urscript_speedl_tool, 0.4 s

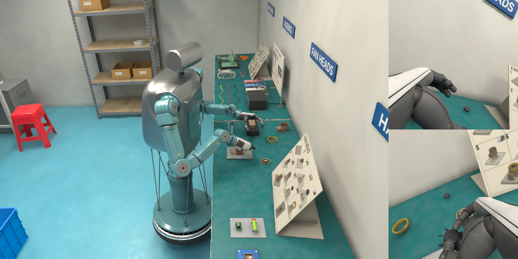R 249 957 1449, 36 57 73, 77 26 -58, 12, tips 18 28 107, 18 65 108, 7 45 63. L 309 919 1587, 17 37 -91, -97 20 -10, 73, tips 15 -3 124, 24 -91 125, 7 -91 126. Base. Camera 1045, -3 50 87, 100 7 0

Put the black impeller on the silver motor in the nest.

speedl(in_tool([-0.066, -0.043, -0.013, -0.14, -0.54, -0.44]), a=5) # right
rq_move(255) # right
set_thumb([0.000, 0.000, 0.000]) # right
set_index([0.000, 0.000, 0.000]) # right
set_middle([0.000, 0.000, 0.000]) # right
speedl(in_tool([0.000, 0.000, 0.000, 0.00, 0.00, 0.00]), a=5) # left
rq_move(59) # left
set_thumb([0.000, 0.000, 0.000]) # left
set_index([0.000, 0.000, 0.000]) # left
set_middle([0.000, 0.000, 0.000]) # left
set_base([0.000, 0.000, 0.000])
